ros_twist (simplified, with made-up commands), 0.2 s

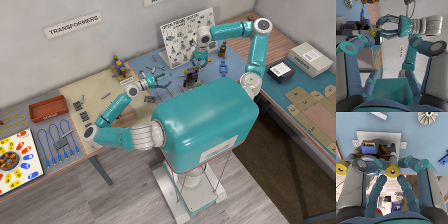R 391 -220 154, 0 1 -100, -64 -77 -1, 30, tips 0 -22 123, 22 0 123, 0 22 123, -22 0 123. L 371 4 204, 8 -100 -1, 70 5 71, 76, tips 0 44 123, 45 0 123, 0 -45 123, -45 0 123. Base. Camera -368 390 1128, 47 -26 -84, -46 -89 1

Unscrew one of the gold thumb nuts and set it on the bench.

right_twist: {linear: {x: 0.004, y: 0.001, z: -0.002}, angular: {x: -0.02, y: 0.03, z: -2.19}}
right_gripper: {position: 0.030}
right_thumb: {thumb_x: 0.000, thumb_y: 0.000, thumb_z: 0.000}
right_index: {index_x: 0.000, index_y: 0.000, index_z: 0.000}
right_middle: {middle_x: 0.000, middle_y: 0.000, middle_z: 0.000}
right_ring: {ring_x: 0.000, ring_y: 0.000, ring_z: 0.000}
left_twist: {linear: {x: 0.000, y: 0.000, z: 0.000}, angular: {x: 0.00, y: 0.00, z: 0.00}}
left_gripper: {position: 0.076}
left_thumb: {thumb_x: 0.000, thumb_y: 0.000, thumb_z: 0.000}
left_index: {index_x: 0.000, index_y: 0.000, index_z: 0.000}
left_middle: {middle_x: 0.000, middle_y: 0.000, middle_z: 0.000}
left_ring: {ring_x: 0.000, ring_y: 0.000, ring_z: 0.000}
cmd_vel: {linear: {x: 0.000, y: 0.000}, angular: {z: 0.00}}
